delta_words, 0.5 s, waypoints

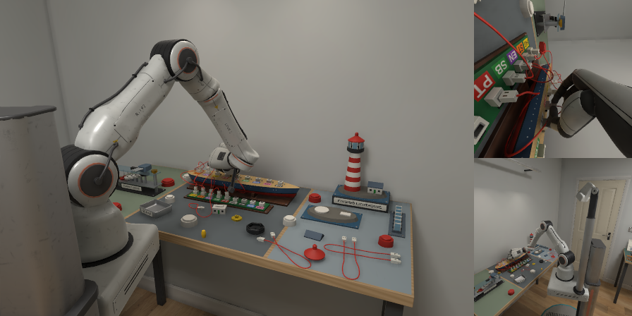R -45 459 1321, 25 58 77, -87 -21 44, 0, tips 23 55 153, 26 81 156, 10 64 89, -14 61 80, -31 60 72. Base. Camera 534, -1 29 96, 100 2 0

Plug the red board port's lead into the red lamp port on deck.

R down 2 away 1 tipaway 0 open 8t502490502i499507501m500498511r500497513l501496511 B500500500
